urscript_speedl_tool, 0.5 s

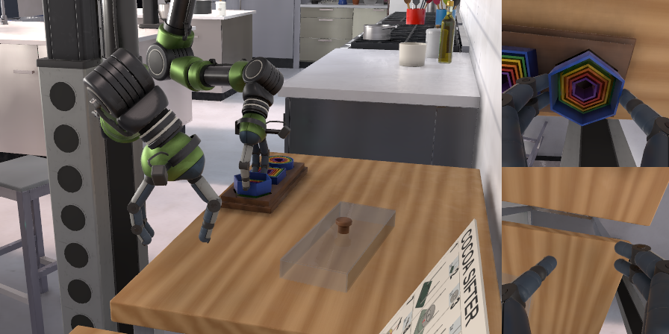R -111 369 868, 0 100 1, -100 0 3, 68, tips 0 -43 145, 12 42 147, -12 42 147. L 5 453 1392, 0 100 0, -32 0 -95, 76, tips 0 46 145, 12 -46 147, -12 -46 146. Base. Camera 1336, 0 29 96, 100 0 0

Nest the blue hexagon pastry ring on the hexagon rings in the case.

speedl(in_tool([0.000, 0.000, 0.000, 0.00, 0.00, 0.00]), a=5) # right
rq_move(116) # right
set_thumb([0.000, 0.000, 0.000]) # right
set_index([0.000, 0.000, 0.000]) # right
set_middle([0.000, 0.000, 0.000]) # right
speedl(in_tool([0.001, 0.000, 0.020, 0.00, 0.00, 0.00]), a=5) # left
rq_move(110) # left
set_thumb([0.000, 0.015, 0.001]) # left
set_index([0.000, -0.015, 0.000]) # left
set_middle([0.000, -0.015, 0.000]) # left
set_base([0.000, 0.000, 0.000])
